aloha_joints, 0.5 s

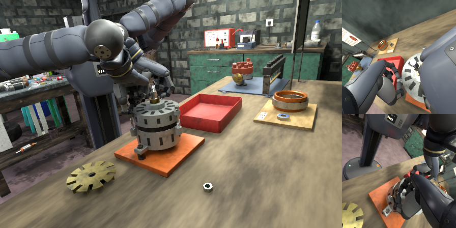R joints 93 34 -86 81 128 -91 -82, 498 -110 141, 0 0 -100, -67 74 0, 3, tips 18 34 105, 18 59 108, 6 45 63, -10 42 56, -22 42 51. L joints 119 3 -110 102 96 -99 147, 460 12 142, 0 0 -100, -56 -83 0, 2, tips 17 -35 105, 20 -59 109, 7 -45 62, -10 -43 56, -22 -42 51. Torso joints 610. Camera 1002 -344 345, -75 55 -37, 62 78 -9
[2.078, 0.053, -1.924, 1.776, 1.678, -1.727, 2.562, 0.02, 0.017, -0.035, 0.105, 0.020, -0.059, 0.109, 0.007, -0.045, 0.062, -0.010, -0.043, 0.056, -0.022, -0.042, 0.051, 1.619, 0.586, -1.503, 1.414, 2.237, -1.596, -1.437, 0.03, 0.018, 0.034, 0.105, 0.018, 0.059, 0.108, 0.006, 0.045, 0.063, -0.010, 0.042, 0.056, -0.022, 0.042, 0.051, 0.610]

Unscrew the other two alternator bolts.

[2.101, 0.363, -1.927, 2.117, 1.255, -1.266, 1.780, 0.05, 0.017, -0.033, 0.106, 0.019, -0.062, 0.108, 0.007, -0.044, 0.071, -0.010, -0.040, 0.062, -0.021, -0.040, 0.057, 1.783, 0.870, -1.693, 1.868, 1.916, -0.954, -0.349, 0.05, 0.018, 0.033, 0.105, 0.017, 0.061, 0.108, 0.006, 0.045, 0.064, -0.010, 0.042, 0.056, -0.021, 0.042, 0.051, 0.609]
